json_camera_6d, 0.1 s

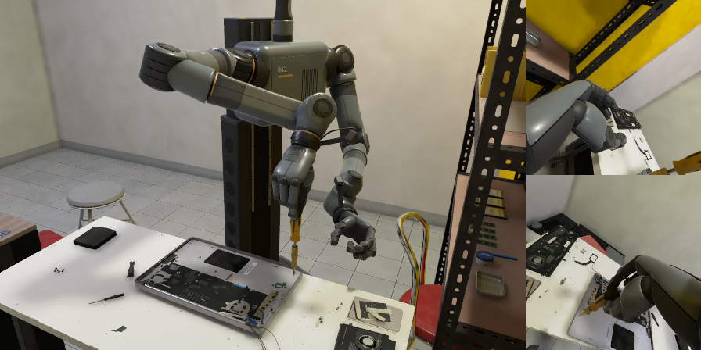R 67 77 849, -3 94 34, -55 27 -79, 6, tips 18 31 123, 25 63 124, 6 45 63, -14 43 56. L 193 162 925, -56 35 -75, -83 -29 47, 40, tips 16 -18 123, 26 -75 124, 6 -75 124, -13 -40 67. Camera 582, 1 -92 -38
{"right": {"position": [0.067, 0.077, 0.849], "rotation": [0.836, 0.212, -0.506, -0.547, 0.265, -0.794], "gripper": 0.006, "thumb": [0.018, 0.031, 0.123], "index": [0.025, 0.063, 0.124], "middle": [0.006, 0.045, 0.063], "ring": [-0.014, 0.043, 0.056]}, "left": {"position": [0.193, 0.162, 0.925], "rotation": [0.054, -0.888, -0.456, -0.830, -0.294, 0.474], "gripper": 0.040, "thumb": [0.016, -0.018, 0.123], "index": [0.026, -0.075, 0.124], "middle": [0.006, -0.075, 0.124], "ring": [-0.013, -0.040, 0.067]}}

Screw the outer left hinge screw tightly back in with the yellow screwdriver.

{"right": {"position": [0.064, 0.074, 0.842], "rotation": [0.885, 0.181, -0.429, -0.465, 0.284, -0.838], "gripper": 0.000, "thumb": [0.022, 0.046, 0.118], "index": [0.024, 0.048, 0.119], "middle": [0.006, 0.045, 0.063], "ring": [-0.014, 0.043, 0.056]}, "left": {"position": [0.193, 0.162, 0.925], "rotation": [0.054, -0.888, -0.456, -0.830, -0.294, 0.474], "gripper": 0.040, "thumb": [0.016, -0.018, 0.123], "index": [0.026, -0.075, 0.124], "middle": [0.006, -0.074, 0.124], "ring": [-0.013, -0.041, 0.066]}}
